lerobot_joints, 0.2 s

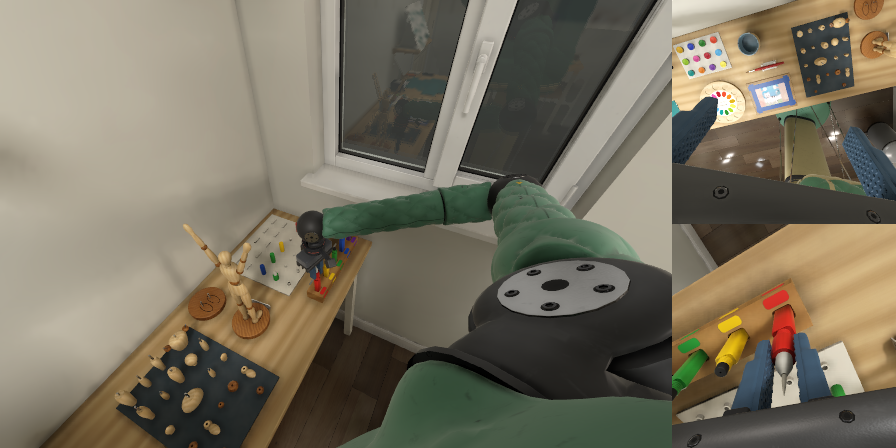R joints 45 61 -73 115 61 -78 -140, 606 -330 905, 0 0 -100, -23 97 0, 19. L joints 144 61 -114 120 123 -99 56, 563 309 1551, 0 0 -100, 0 -100 0, 110. Torso joints 888. Base. Head -37 43. Camera 128 -50 1652, 58 -43 -69, -60 -80 0
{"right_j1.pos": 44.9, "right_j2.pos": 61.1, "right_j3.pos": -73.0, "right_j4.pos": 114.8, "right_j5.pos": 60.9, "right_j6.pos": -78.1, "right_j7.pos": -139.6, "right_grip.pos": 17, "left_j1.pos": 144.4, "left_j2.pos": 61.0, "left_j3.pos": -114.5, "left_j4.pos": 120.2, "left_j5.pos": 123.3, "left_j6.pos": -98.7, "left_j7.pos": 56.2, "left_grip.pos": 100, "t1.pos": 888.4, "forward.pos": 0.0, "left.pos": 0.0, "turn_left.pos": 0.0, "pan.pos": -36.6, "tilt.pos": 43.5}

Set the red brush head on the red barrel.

{"right_j1.pos": 44.7, "right_j2.pos": 61.0, "right_j3.pos": -73.1, "right_j4.pos": 114.5, "right_j5.pos": 60.7, "right_j6.pos": -77.8, "right_j7.pos": -139.7, "right_grip.pos": 0, "left_j1.pos": 144.4, "left_j2.pos": 61.0, "left_j3.pos": -114.5, "left_j4.pos": 120.2, "left_j5.pos": 123.3, "left_j6.pos": -98.6, "left_j7.pos": 56.2, "left_grip.pos": 100, "t1.pos": 888.5, "forward.pos": 0.0, "left.pos": 0.0, "turn_left.pos": 0.0, "pan.pos": -36.6, "tilt.pos": 43.5}
